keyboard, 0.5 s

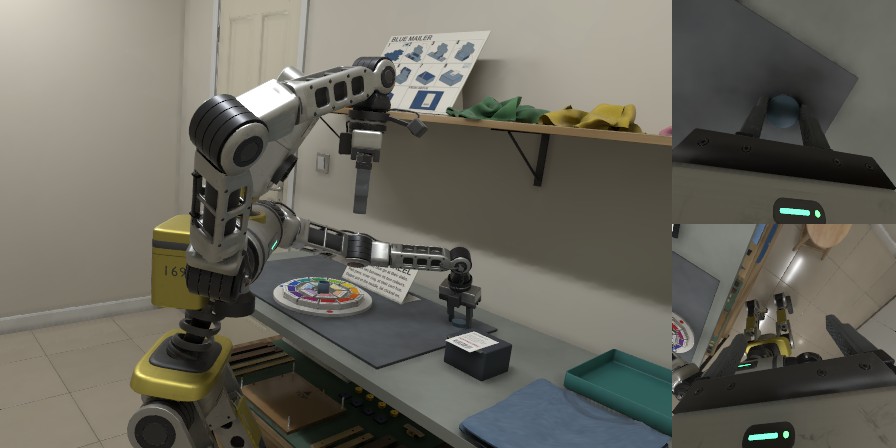R 56 148 927, 0 100 0, -5 0 -100, 110. L 424 572 1524, 20 94 28, 82 0 -58, 43. Base. Camera 598, 2 20 98, 100 -9 0

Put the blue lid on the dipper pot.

L> a24 r62 w7 x10
